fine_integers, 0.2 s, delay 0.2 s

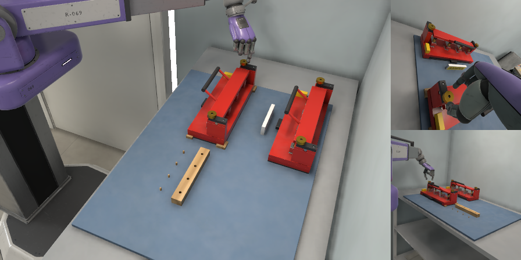R 605 469 147, -1 0 -100, 77 -64 -1, 13, tips 13 24 121, 17 72 123, 7 33 72, -8 29 66, -18 31 58. Base. Camera 943 -554 820, -33 64 -69, 89 46 0
60492,46898,14722,-28400,-13346,91,1283,1308,2449,12097,1733,7181,12295,729,3284,7220,-758,2918,6553,-1781,3110,5794,0,0,0

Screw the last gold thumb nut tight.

60497,46859,15013,-28408,-13342,96,1973,1490,2019,12220,1486,7399,12282,655,3531,8171,-816,3037,7305,-1790,3196,6651,-3,22,4
